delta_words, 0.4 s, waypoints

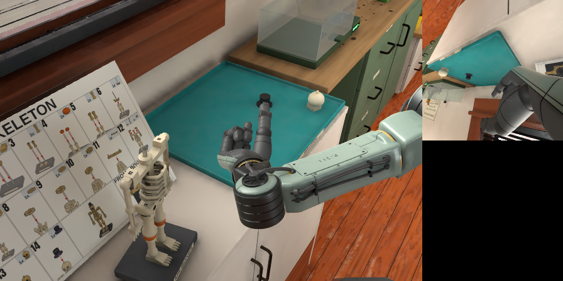R 91 515 704, 19 -33 93, -36 85 37, 36, tips 19 18 149, 20 94 150, 8 52 89, -13 48 80. Camera 694, 0 63 78, 100 0 0

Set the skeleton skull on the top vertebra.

R right 19 down 6 away 29 tipnear 5 cw 13 tipleft 21 close 1t500500500i500500500m500499499r500500500
